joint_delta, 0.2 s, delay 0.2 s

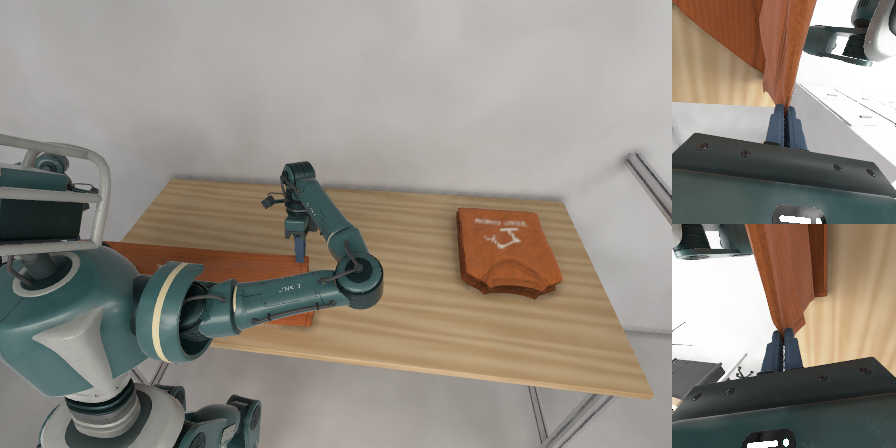R joints 109 76 -96 114 -68 114 -50, 316 -356 1062, -32 0 -95, 95 4 -32, 4. L joints 111 67 -97 124 -60 105 -29, 294 269 1061, -32 0 -95, -95 -2 32, 4. Torso joints 402. Base. Camera -308 -576 1751, 73 15 -67, 17 -99 -4

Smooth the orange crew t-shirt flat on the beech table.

R500500500500500500500501 L500500500500500501500496 B500500500
